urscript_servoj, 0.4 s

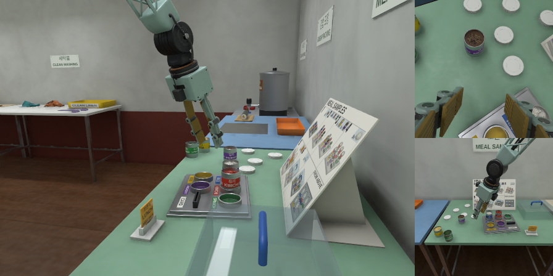R joints -29 31 109 -6 19 7, 768 391 984, 34 15 -93, 44 -90 2, 74. Torso joints 65. Base. Camera 493 -476 1205, 29 93 -23, 95 -30 -2
servoj([-0.4993, 0.5377, 1.9006, -0.0965, 0.3264, 0.1245])
rq_move(148)
set_torso([0.065])
set_base([0.000, 0.000, 0.0000])

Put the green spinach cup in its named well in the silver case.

servoj([-0.5887, 0.5953, 1.7926, -0.0363, 0.3692, 0.0564])
set_base([0.000, 0.000, 0.0002])
